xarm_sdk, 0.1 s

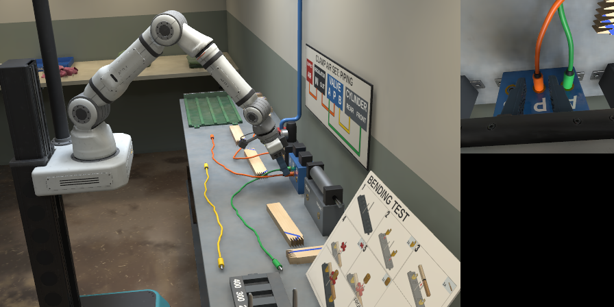R 692 -165 65, 39 1 -92, -2 100 0, 30. Base. Camera 380 -1756 755, 8 93 -36, 99 -10 -4
arm.set_servo_cartesian([691.8, -165.2, 65.4, -180.0, 22.9, -178.6])
arm.set_gripper_position(235)
base.move(0.0, 0.0, 0.0)

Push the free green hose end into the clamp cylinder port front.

arm.set_servo_cartesian([672.9, -184.1, 95.8, -180.0, 22.8, -183.0])
